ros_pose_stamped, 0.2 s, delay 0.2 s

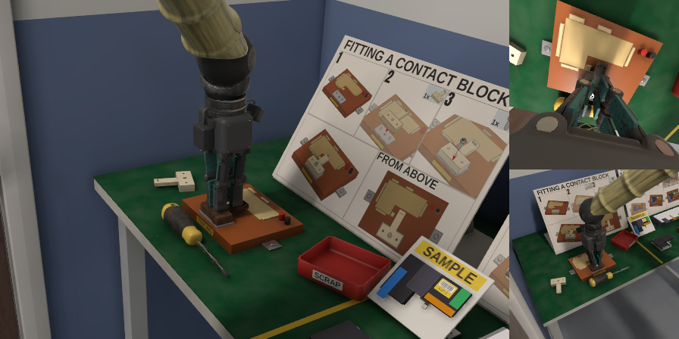R 745 -146 55, 0 -1 -100, -30 -95 1, 9. Base. Camera 48 -749 529, 72 56 -42, 63 -78 4
pose: {position: {x: 0.7454, y: -0.1456, z: 0.0554}, orientation: {x: 0.988, y: -0.154, z: 0.003, w: 0.005}}
gripper: {position: 0.0095}
base: {forward: 0.0000, left: 0.0000, turn_left: 0.000}

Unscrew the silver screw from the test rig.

pose: {position: {x: 0.7416, y: -0.1326, z: 0.0552}, orientation: {x: 0.948, y: 0.317, z: -0.001, w: 0.003}}
gripper: {position: 0.0000}
base: {forward: -0.0001, left: 0.0000, turn_left: 0.000}
